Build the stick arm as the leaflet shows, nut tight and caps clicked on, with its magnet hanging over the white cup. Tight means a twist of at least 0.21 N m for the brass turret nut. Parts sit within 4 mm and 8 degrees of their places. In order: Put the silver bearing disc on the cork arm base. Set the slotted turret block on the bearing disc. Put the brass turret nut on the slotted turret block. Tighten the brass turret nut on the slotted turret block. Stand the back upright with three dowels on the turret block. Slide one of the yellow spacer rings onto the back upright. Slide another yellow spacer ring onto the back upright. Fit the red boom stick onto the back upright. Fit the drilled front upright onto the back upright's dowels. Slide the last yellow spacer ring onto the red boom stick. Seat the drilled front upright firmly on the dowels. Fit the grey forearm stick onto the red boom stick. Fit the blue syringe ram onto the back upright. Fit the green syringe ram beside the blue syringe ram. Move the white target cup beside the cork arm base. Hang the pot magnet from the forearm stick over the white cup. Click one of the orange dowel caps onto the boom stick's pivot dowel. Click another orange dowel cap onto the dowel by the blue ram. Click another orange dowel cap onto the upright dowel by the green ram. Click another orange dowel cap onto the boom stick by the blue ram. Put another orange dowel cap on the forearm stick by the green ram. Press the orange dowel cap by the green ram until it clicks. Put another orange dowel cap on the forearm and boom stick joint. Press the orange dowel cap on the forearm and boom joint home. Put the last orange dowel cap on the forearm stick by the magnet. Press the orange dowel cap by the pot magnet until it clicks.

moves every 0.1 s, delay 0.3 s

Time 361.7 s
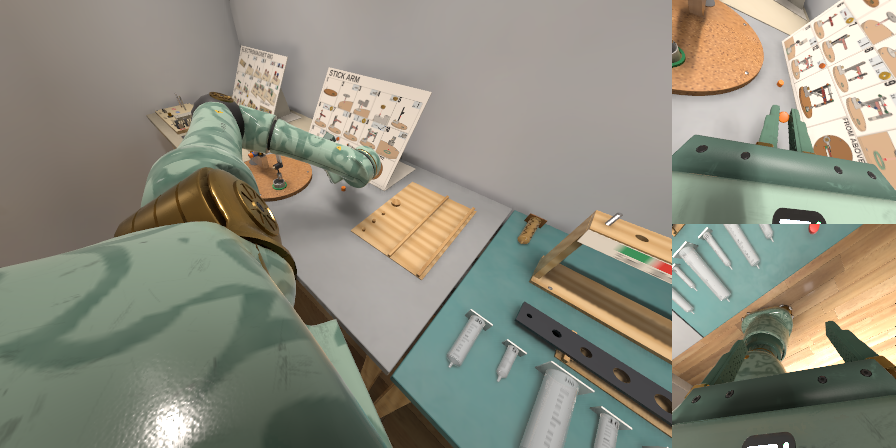C546 R573557203500600500541500409110e586523135 L499596408480544588587466536014e444542358 E566546

L453471478525522492500
L455472475521522490500
L457475476517521490500
L460479487514517491500
L463483499513513491500
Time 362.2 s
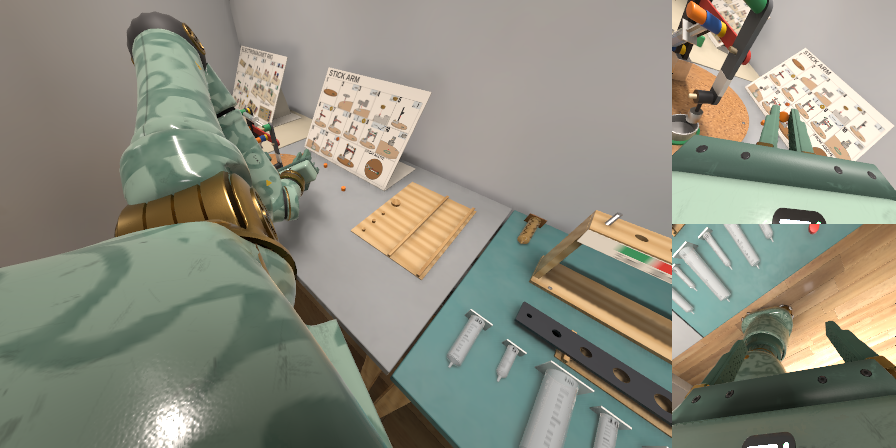C546 R573557203500600500541500409110e586523135 L475581398518494598585451482014e439518352 E566546

L469485508511510492500
L476486511510508494500
L484487509508506495500
L490490507505504496500
L495494504
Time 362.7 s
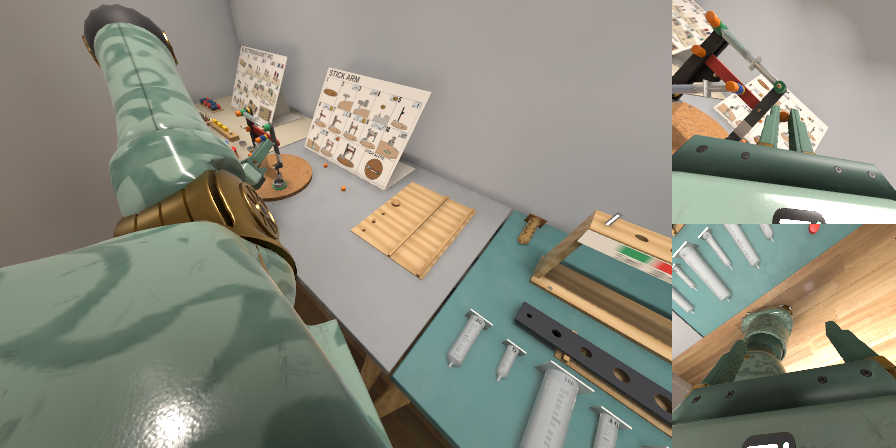C546 R573557203500600500541500409110e586523135 L454570393542466584566447446013e431517347 E566546

L498498501501500500500
hold
hold
hold
hold
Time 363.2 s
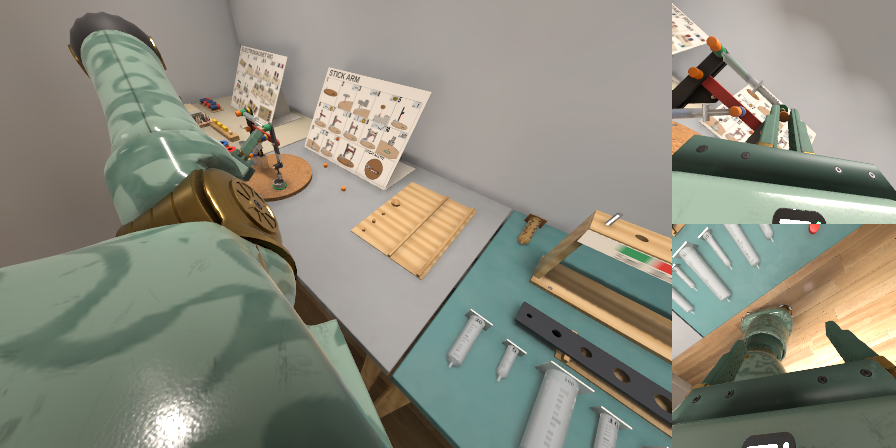C546 R573557203500600500541500409110e586523135 L449566396545457578559449437013e427518345 E566546

L500500500
L501500501
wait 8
L499499500501500499500
L498497501502500498500
L498496502502501497500
L499495503502501497500
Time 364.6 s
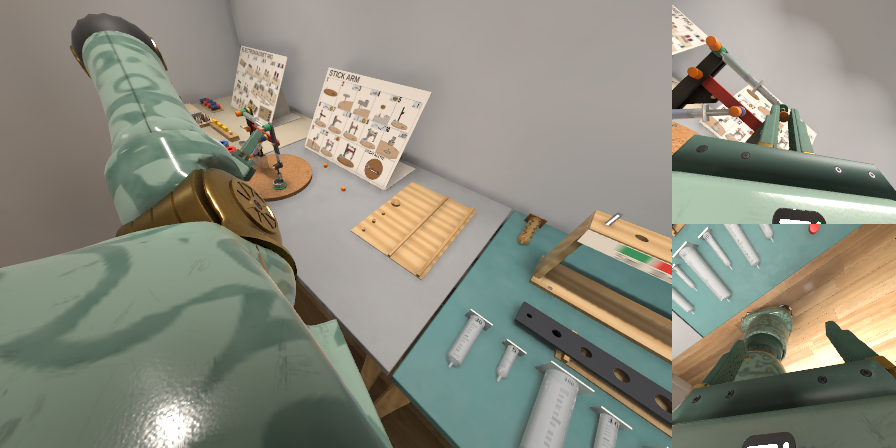C546 R573557203500600500541500409110e586523135 L450566397545457578559449437013e428519345 E566546

L500496503502500498500
L501497503
L503499503
L503500503
L503500502
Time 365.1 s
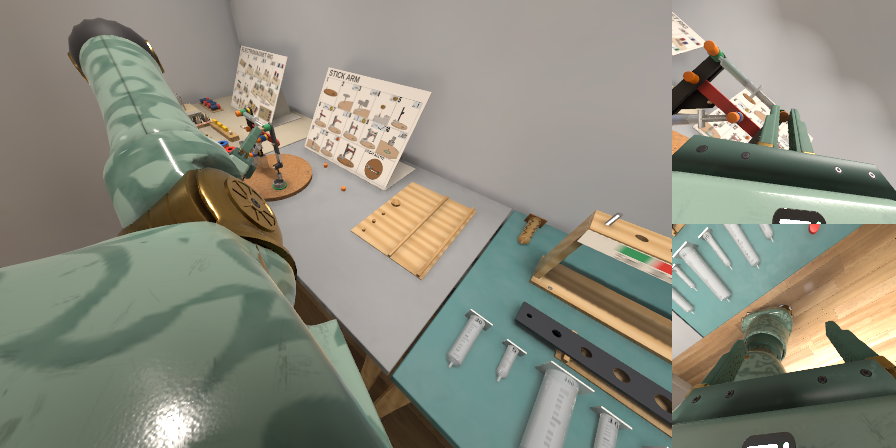C546 R573557203500600500541500409110e586523135 L449565398544452576557449435013e426520345 E566546

L502499501
L502499500
L501498500
L500499501
L500500502
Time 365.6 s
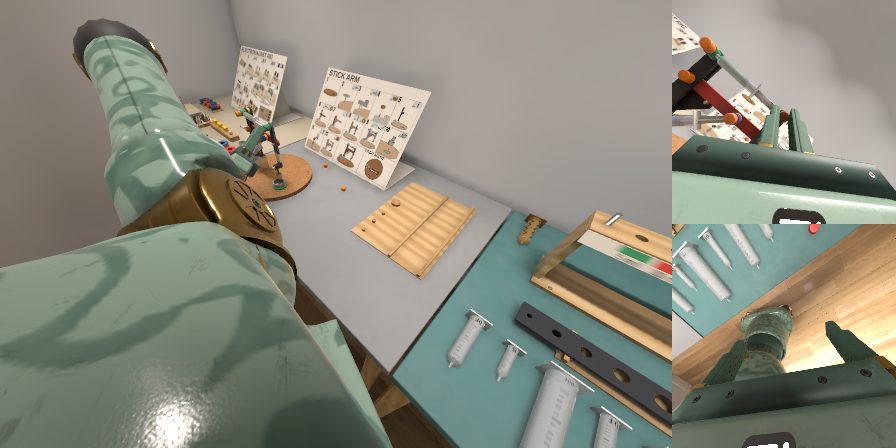C546 R573557203500600500541500409110e586523135 L451564399544452576557449435013e427520345 E566546

hold
L501500500
L501500500
L501500501
hold
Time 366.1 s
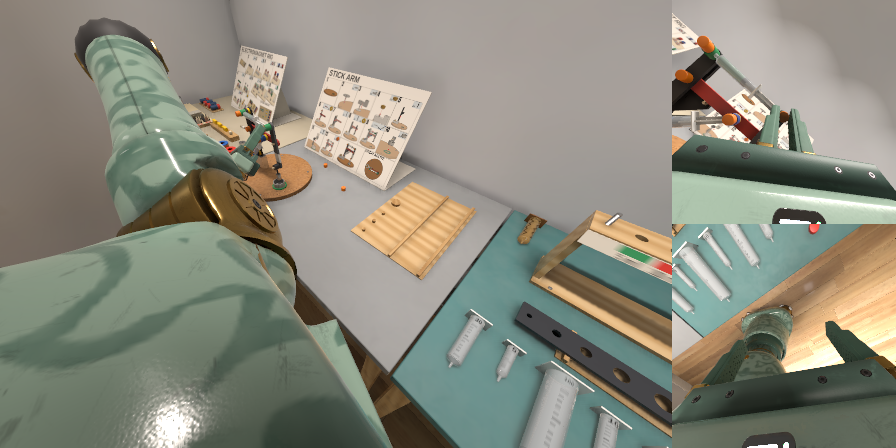C546 R573557203500600500541500409110e586523135 L451564400544452576557449435013e427520345 E566546

hold
L500499500
hold
hold
hold
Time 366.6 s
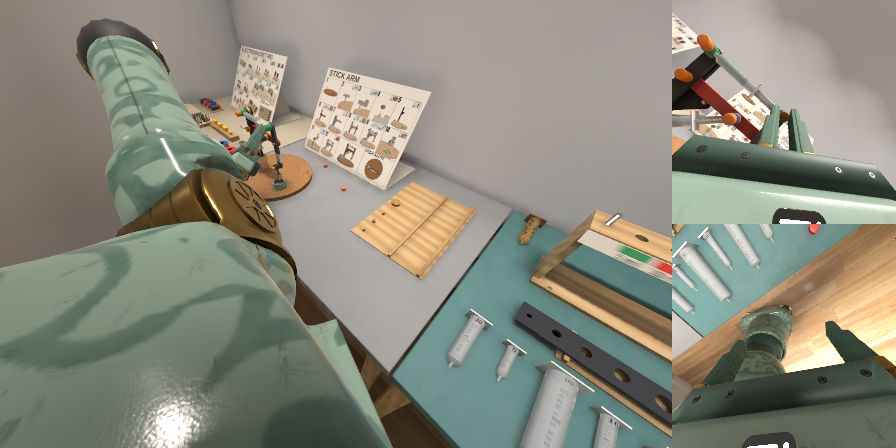C546 R573557203500600500541500409110e586523135 L452564400544452576557449435013e428520346 E566546

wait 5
L501500500
hold
L500499500
L499499501
hold
L500501500
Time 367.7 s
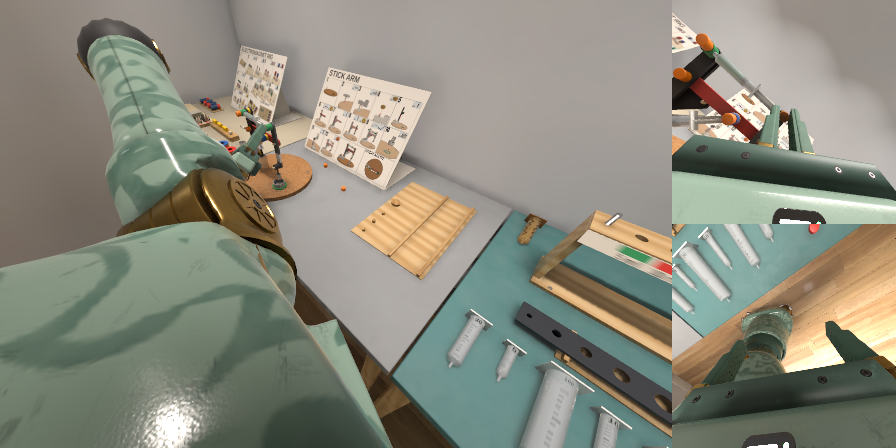C546 R573557203500600500541500409110e586523135 L452564401544452576557449435013e428520346 E566546

hold
hold
L499499499
hold
hold
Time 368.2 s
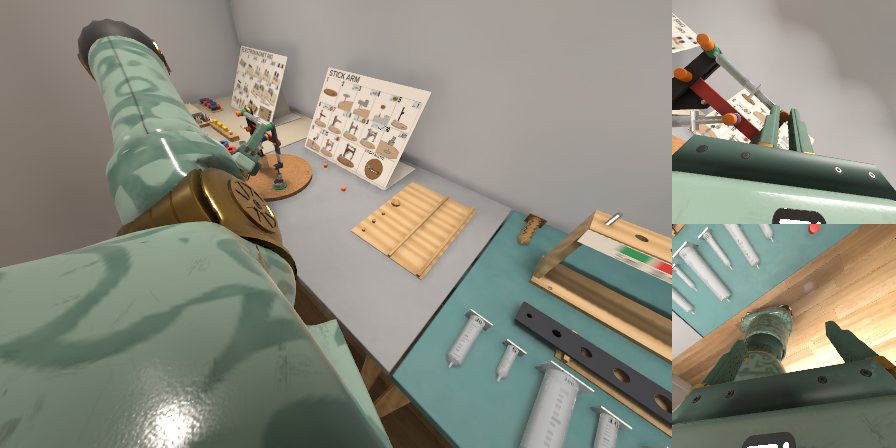C546 R573557203500600500541500409110e586523135 L452564401544452576557449435013e428520346 E566546

hold
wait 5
L499500499
L498500498500500500508
hold
L500499500500500500510
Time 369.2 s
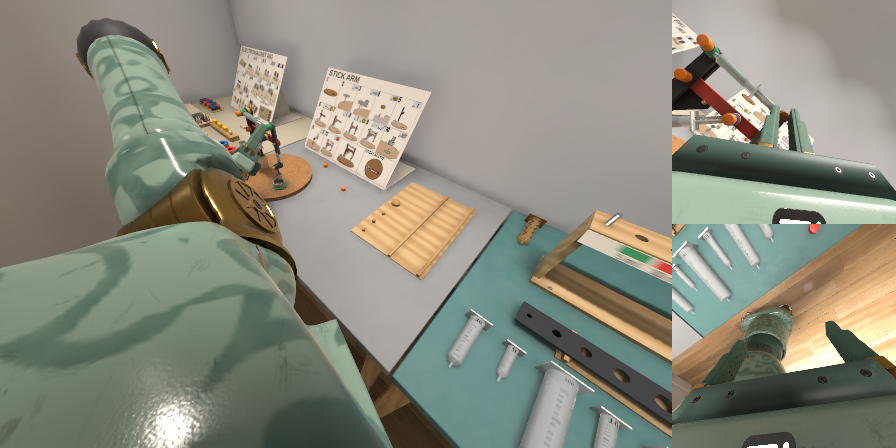C546 R573557203500600500541500409110e586523135 L452564401544452576557449435013e428520346 E566546

L500499500500500500508
hold
hold
hold
hold
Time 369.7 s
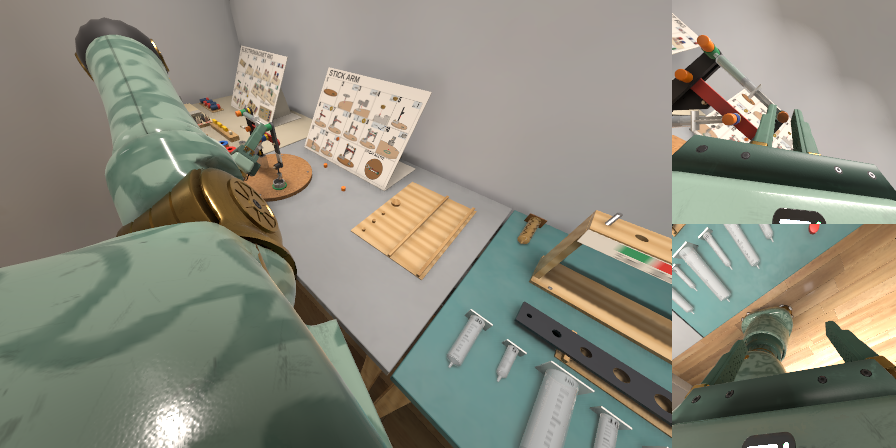C546 R573557203500600500541500409110e586523135 L451564400544452576557449435022e428520346 E566546

hold
L497500497
L494500495
L492498493
L491496491501499500500
L492494492501494500500
L493492496501488499500
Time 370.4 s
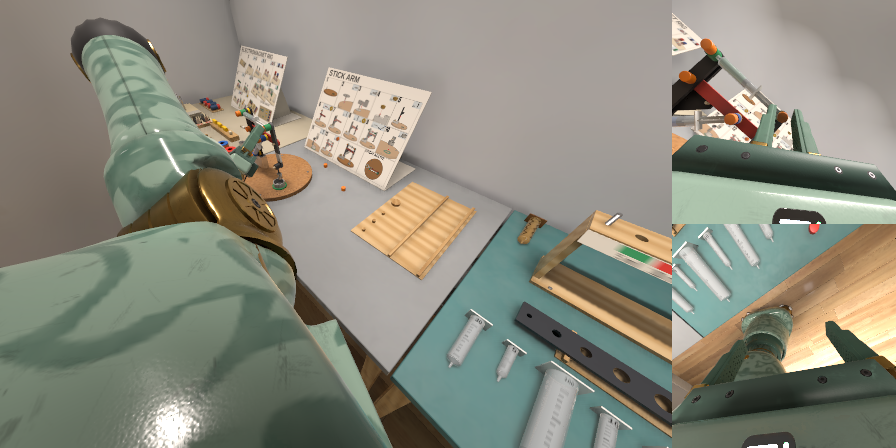C546 R573557203500600500541500409110e586523135 L450564399544452576557449435022e427520345 E566546

L495490498500485499500
L496489499500483500534
L497488501499480500500
L498488503498478500500
L499490504497476500500
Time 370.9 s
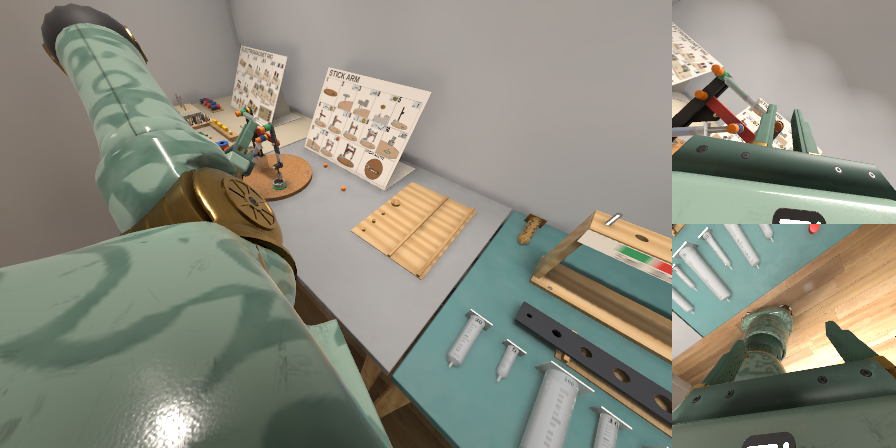C546 R573557203500600500541500409110e586523135 L446560396529451582567449446023e424517341 E566546

L499491506495474501500
L499492508492472502500
L499492508490471502500
L500493508486472503500
L501494507482473504500
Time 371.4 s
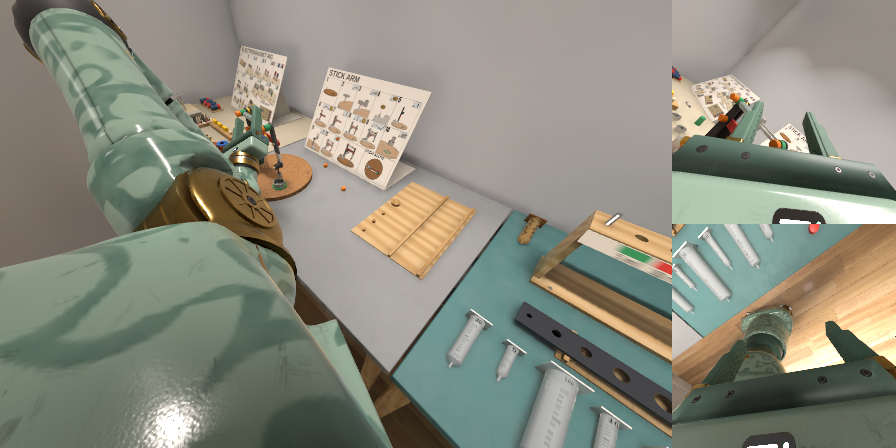C546 R573557203500600500541500409110e586523135 L445555399490457590584448485056e423513338 E566546

L504495504478476504500
L507498500474480503500
L513502496470486501500
L518507493468492499500e506499505
L521513492472497499500e512493508
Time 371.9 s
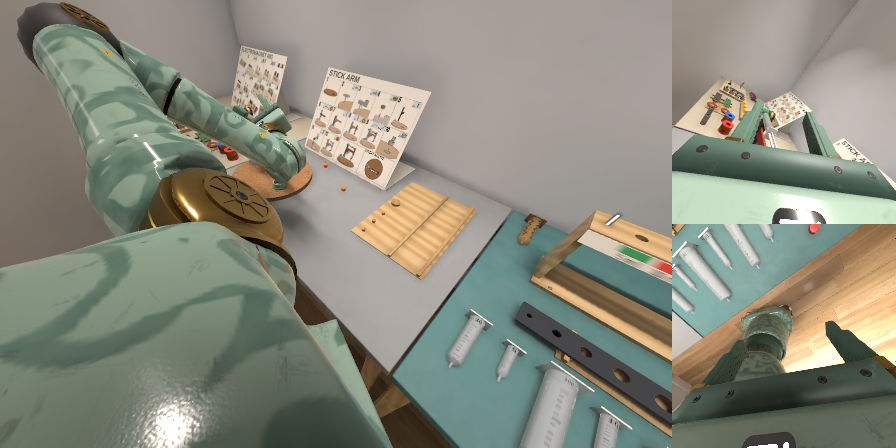C546 R573557203500600500541500409110e586523135 L446552402447485584581460543056e420516338 E566546

L520518493477499499500e515494510
L514520497482499499500e512499509
L506519499486498500500
L500514501490497501500
L497508502494497501500
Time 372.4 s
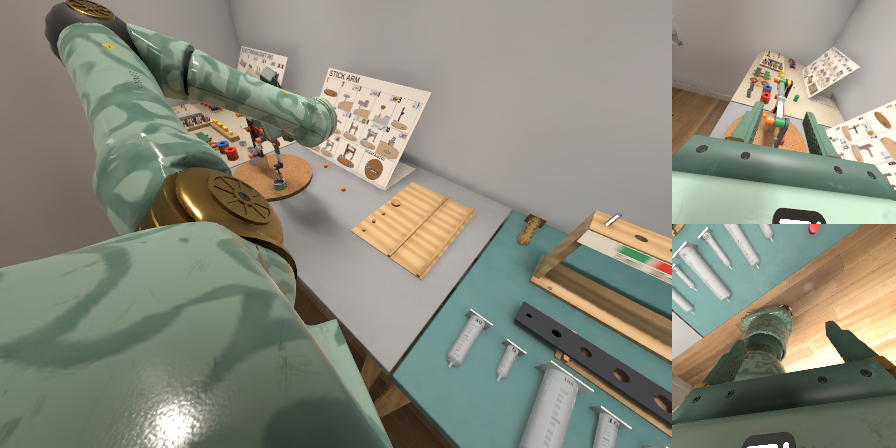C546 R573557203500600500541500409110e586523135 L456558399439526575575489565056e425516342 E566546

L498504501497498500500
hold
hold
hold
hold
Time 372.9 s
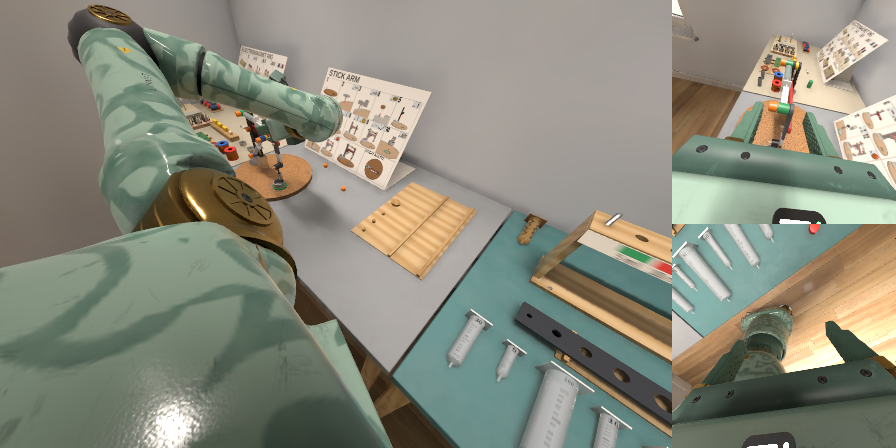C546 R573557203500600500541500409110e586523135 L457564399435535568572499569056e428517345 E566546

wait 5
L493503505
L488506509501501501500
L488506509
L491505507500501500464
L495503504
L498500501500500500500
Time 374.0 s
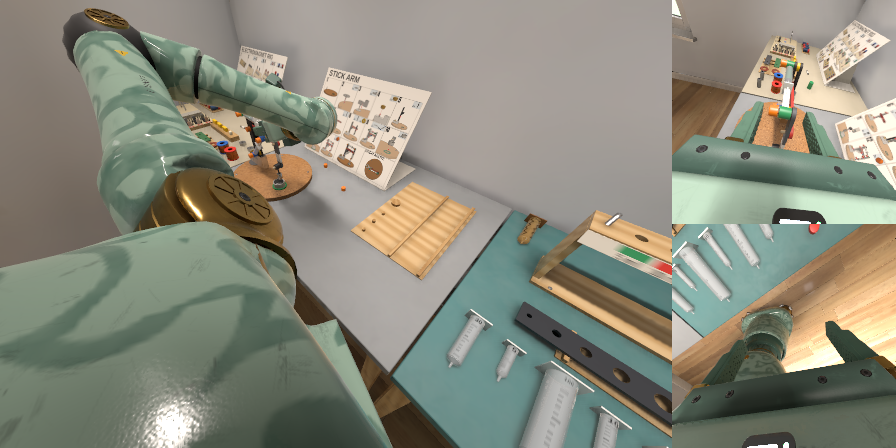C546 R573557203500600500541500409110e586523135 L454565402436534569573499569056e426518344 E566546

L499500500
hold
L499500500
hold
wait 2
L499500501500500500522
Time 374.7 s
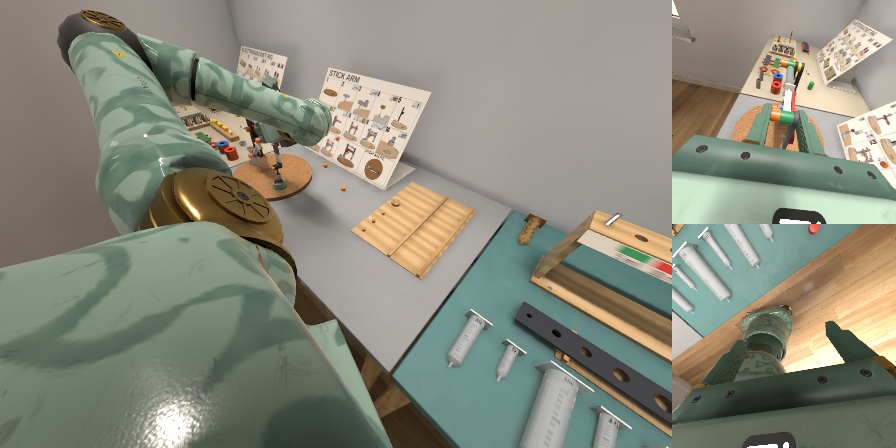C546 R573557203500600500541500409110e586523135 L452566403436534569573499569034e425518343 E566546

hold
hold
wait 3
L504497495
L508495491e502501502
L513494487
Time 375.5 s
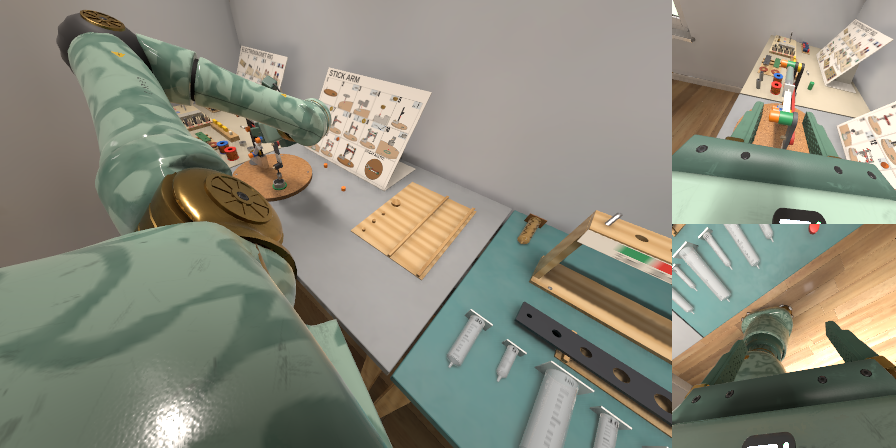C546 R573557203500600500541500409110e586523135 L452567404436534569573499569056e425519343 E566546

L517496486
L524505491497501499500e520494512
L531515498493502497500e523501516
L541527504489503495500e525521522
L549535508486503494474e529538526
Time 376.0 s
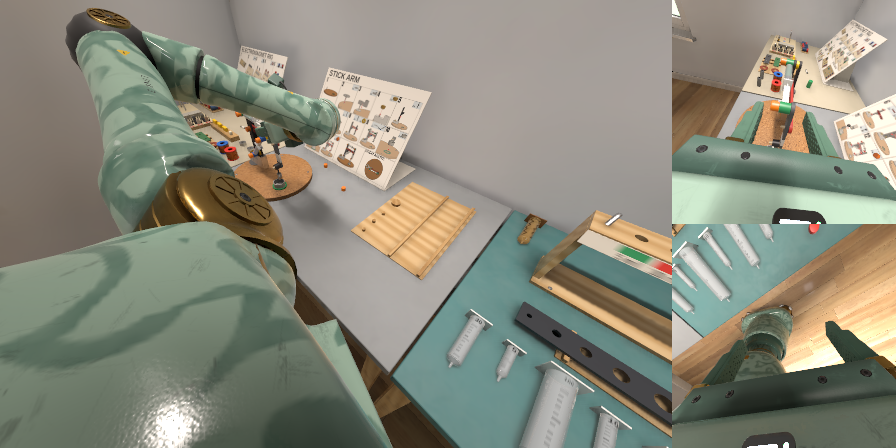C546 R573557203500600500541500409110e586523135 L457565399436534569573499568056e428518345 E566546

L551541509484502492500
L551545507483501489500
L549546505483500484500
L546545502484500481500
L539538501487500482500
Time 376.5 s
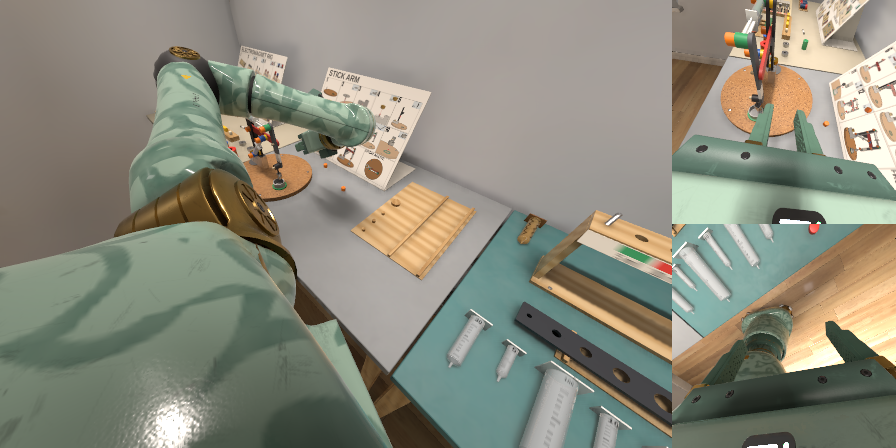C546 R573557203500600500541500409110e586523135 L480580401443554562576506565030e442532357 E566546

L530530501490501485500
L520521500493501489500
L512513500496501493500
L506505500
L502501500
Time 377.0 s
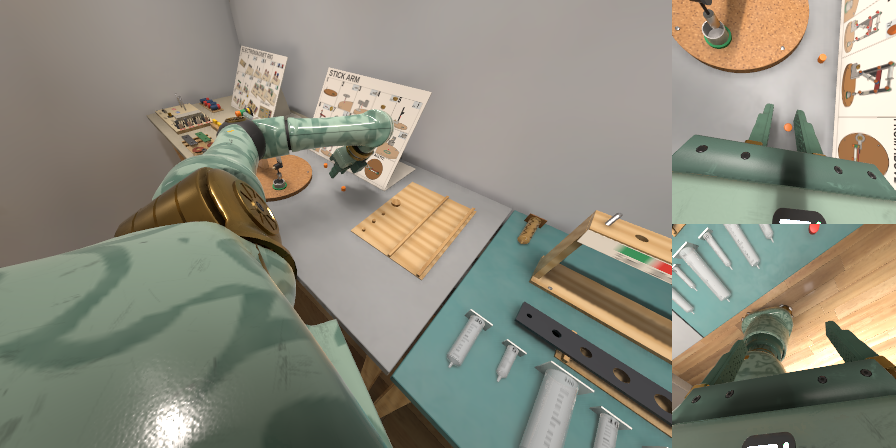C546 R573557203500600500541500409110e586523135 L502602403463583542577502564030e453556360 E566546

hold
hold
hold
hold
hold
hold
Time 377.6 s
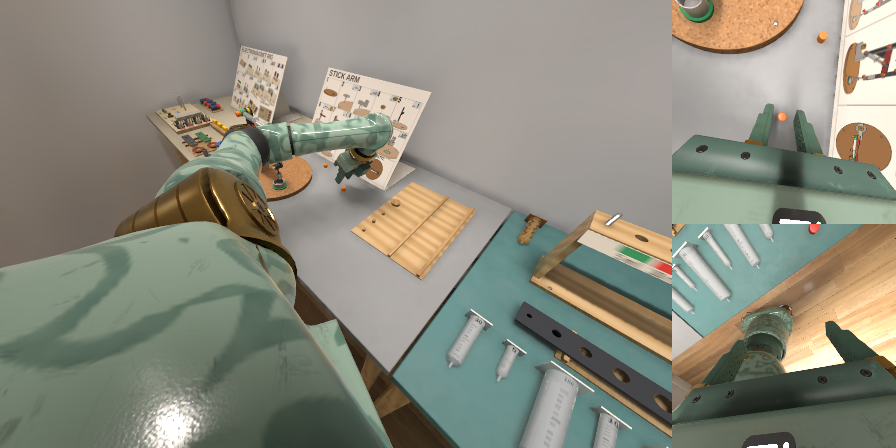C546 R573557203500600500541500409110e586523135 L506606403468586539577500563030e454559359 E566546

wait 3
L501507501500500499500
L502514501
L501515500501500499500
L500513499
L499510500
L500508500
L500506500
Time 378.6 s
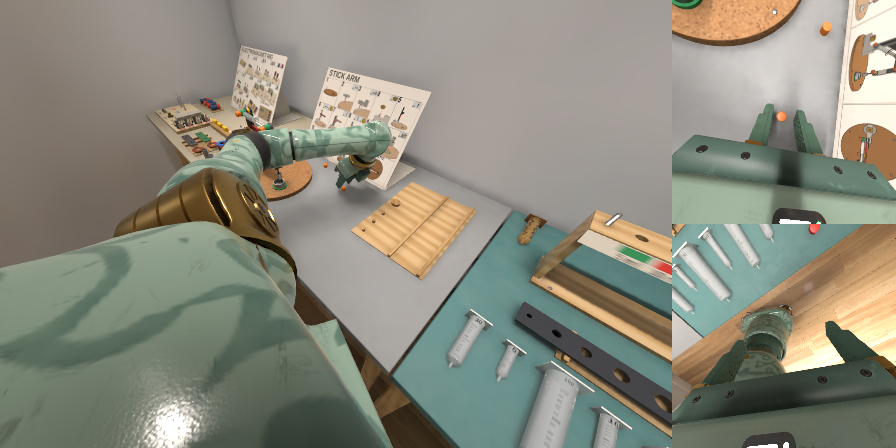C546 R573557203500600500541500409110e586523135 L506611403469586540577498564030e454561359 E566546

L499504499
hold
L500500500
hold
L500499500500500500470
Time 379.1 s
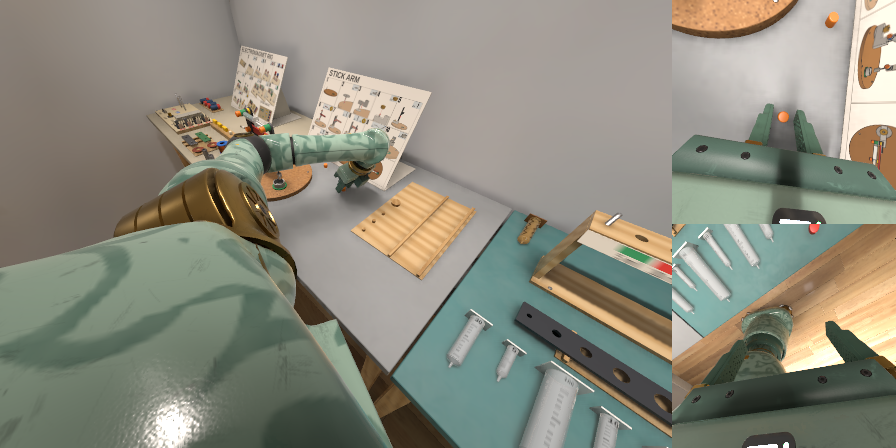C546 R573557203500600500541500409110e586523135 L506615403469586540577498563030e454563358 E566546

hold
hold
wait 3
L500496500
L499491500
L498486499
